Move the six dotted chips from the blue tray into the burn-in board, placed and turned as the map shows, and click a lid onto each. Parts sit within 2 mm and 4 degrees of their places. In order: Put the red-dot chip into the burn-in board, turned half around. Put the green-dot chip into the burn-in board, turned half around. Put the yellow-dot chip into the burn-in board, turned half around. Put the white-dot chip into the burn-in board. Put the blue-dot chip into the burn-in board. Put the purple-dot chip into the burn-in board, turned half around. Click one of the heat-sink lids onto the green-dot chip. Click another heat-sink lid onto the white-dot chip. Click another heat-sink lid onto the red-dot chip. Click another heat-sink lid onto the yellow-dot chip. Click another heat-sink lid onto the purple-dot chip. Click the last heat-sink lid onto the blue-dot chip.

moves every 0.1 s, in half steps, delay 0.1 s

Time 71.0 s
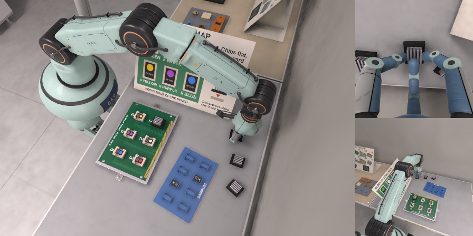C562 R546691336500600502571498570020t500478647i521512648m508496631e470601367

R500498500t500504499i495496498
R500482500
R489466498t500504498i496495498
R454458493500502500500i496494498
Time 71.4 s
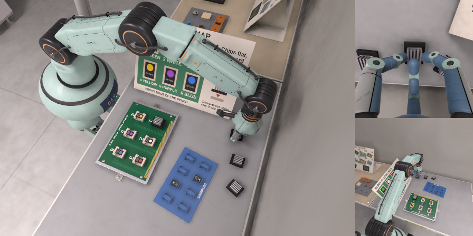C562 R546689336500600502571498570019t500479647i519512647m508496631e470600368

R412460492500504500500t500503498i497493498
R387470489500504500500
R377484487500504500500
R374490486500506502500
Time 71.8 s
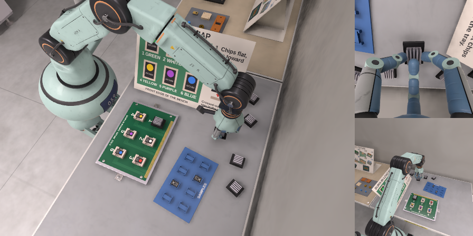C562 R526682334501600502573498568019t500478647i520511647m508496631e459583369

R377492487500506502500
R375492488500506502500
R373492488
R373494488500504502500
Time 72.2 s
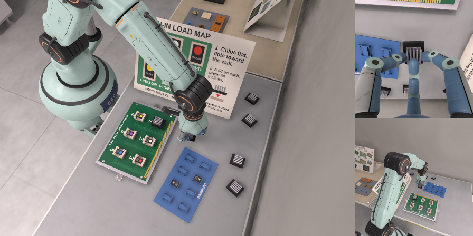C562 R498680332502600502576498565019t500478647i520510647m508496631e443567371

R377494487500506502500
R387494487501506504500
R406494489
R433496492500502502500
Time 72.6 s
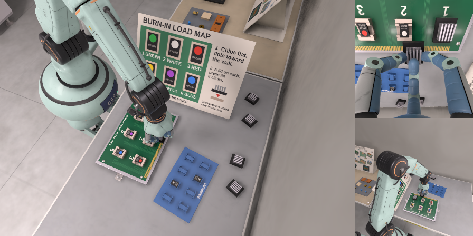C562 R473679330502600502578498562019t500478647i520510647m508496631e430558374

R460498496
R483500497
R496500499
hold
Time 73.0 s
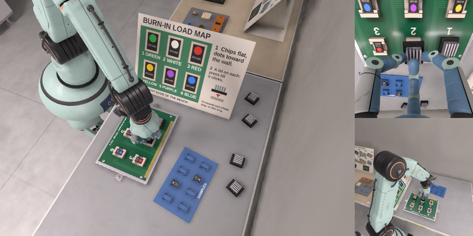C562 R465679329501600502579498561019t500478647i520510647m508496631e425555375

hold
R500512500500502500500
R500524500500504500500
R502526500500504500500
R502524500
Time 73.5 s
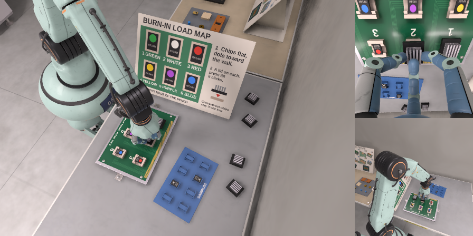C562 R465681329501600502579498561019t500478647i520510647m508496631e426556374

R500518500
R500514500
R500512500
R500512500
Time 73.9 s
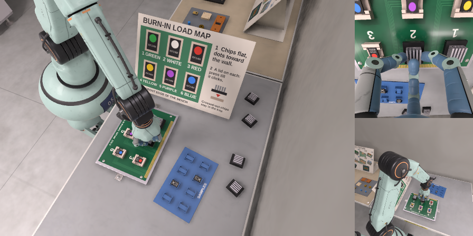C562 R465685329501600502580498560019t500478647i520510647m508496631e428558372

R500514500
R500516500t500501501i498500500
R500516500i498500500
R500514500
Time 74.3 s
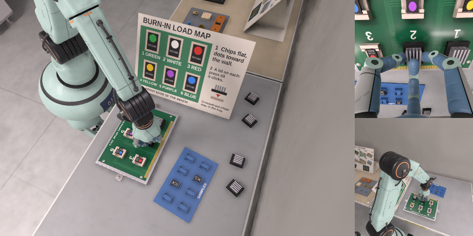C562 R465687329501600502580498560019t500479646i520511647m508496631e429558371

R500508500
R500502502
R500496502
R500492502
hold
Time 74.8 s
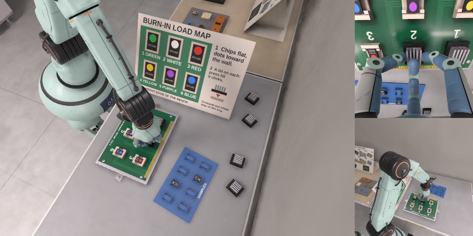C562 R465686329501600502580498560020t500478647i520512647m508496631e429558372

R500496500i499499500
Ri499500500
Rt500502500
Rt500497499i503501500
hold
